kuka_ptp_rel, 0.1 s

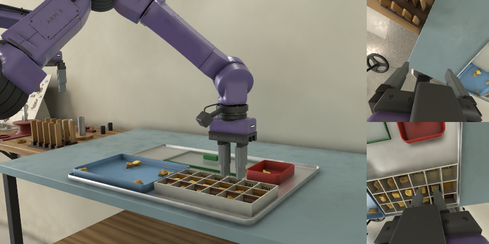R joints 144 24 -54 94 37 -56 -39, 328 -639 65, 0 0 -100, -31 -95 0, 29. L joints 136 -9 28 56 16 -97 57, 585 37 230, 0 0 -100, 0 -100 0, 94. Torso joints 684. Base. Camera -494 -815 327, 93 33 -17, 33 -94 -3

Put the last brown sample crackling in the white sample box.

R: PTP_REL {A1 0.07, A2 -2.86, A3 2.03, A4 2.40, A5 0.49, A6 1.08, A7 2.02}
L: PTP_REL {A1 -0.01, A2 -0.07, A3 0.01, A4 -0.06, A5 0.02, A6 -0.05, A7 0.07}
